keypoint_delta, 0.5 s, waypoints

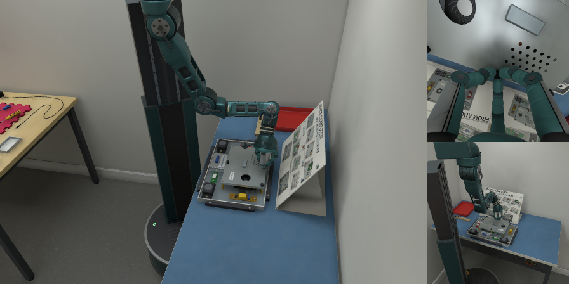R 174 973 1078, 1 100 0, 34 0 94, 8, tips 0 -13 152, 9 5 151, -11 6 152. Base. Camera 1043, -3 62 79, 100 5 0

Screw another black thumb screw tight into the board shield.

R501500499508499490489499510t500495500i505503501m496503500 B500500500
